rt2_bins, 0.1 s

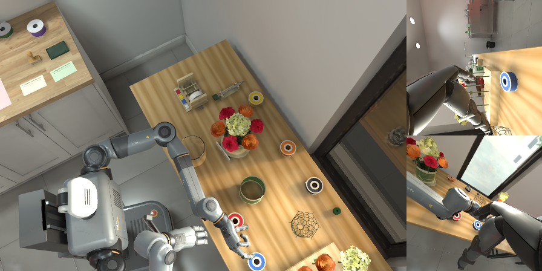R 381 -173 301, 0 1 -100, 100 0 0, 96, tips 17 -13 122, 29 106 123, 6 107 125, -18 107 121. L 602 -231 152, 77 -25 -58, 16 97 -20, 96, tips 16 11 122, 29 -105 124, 6 -106 125, -13 -40 67. Base. Camera 466 -313 1558, 5 37 -93, 97 -23 -4

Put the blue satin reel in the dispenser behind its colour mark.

0 128 128 128 128 128 128 0 128 128 128 128 128 128 128 128 128 128 128 128 128 115 113 136 123 117 0 128 128 128 128 128 128 128 128 128 128 128 128 128 128 128
